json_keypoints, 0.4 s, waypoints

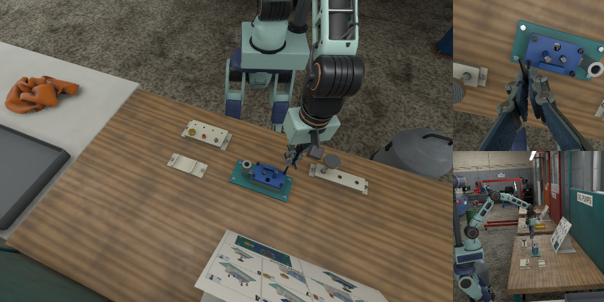R 582 33 147, 0 0 -100, 18 -98 0, 4. Base. Camera 888 -139 681, -52 -1 -85, -4 100 1
{"arm": {"points": [581.3, 32.6, 267.3, 579.6, 44.2, 147.3, 583.9, 20.8, 147.4]}, "base": [0.0, 0.0, 0.000]}

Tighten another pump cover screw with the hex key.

{"arm": {"points": [582.3, 32.0, 273.4, 579.0, 41.4, 153.4, 586.2, 22.8, 153.4]}, "base": [0.0, -0.1, 0.000]}
